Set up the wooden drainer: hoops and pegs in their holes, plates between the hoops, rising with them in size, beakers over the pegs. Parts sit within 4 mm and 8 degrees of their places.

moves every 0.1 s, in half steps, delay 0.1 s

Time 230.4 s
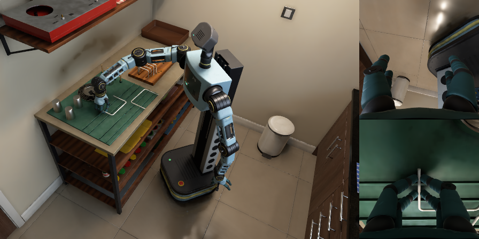C546 R403813563500600500546500589004t519491631i519511632m481511632r481490631e459739612 L614918501526595518408519534112t519566631i519434631m481434631r481566631e597790485

Rt500495500i500504500m500504500r500495500
Rt500497500i500504500m500504500
Rt500498500
hold
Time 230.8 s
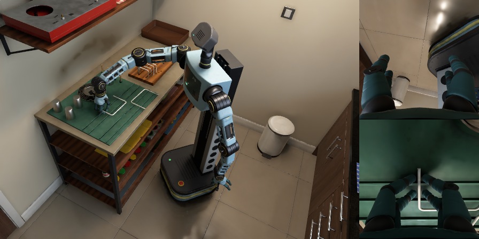C546 R403813563500600500546500589013t519486631i519515631m481515632r481486631e459739613 L614918501526595518408519534112t519566631i519434631m481434631r481566631e597790485

Rt500499500
hold
R503486503500498500500
R506460502500496500500
R509448503500486500500e497466520
R516452508502474501500
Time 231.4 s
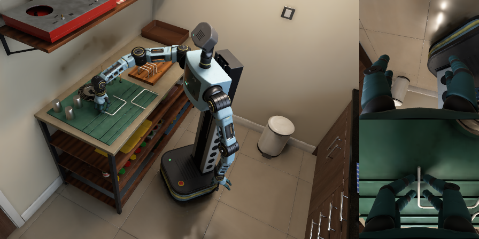C546 R404809563500600500544500590014t519485631i519515631m481515632r481485631e458736614 L614918501526595518408519534112t519566631i519434631m481434631r481566631e597790485

R524468509504462501500
R527480512506454502500
R528484510504450501500
R530486511504450500500
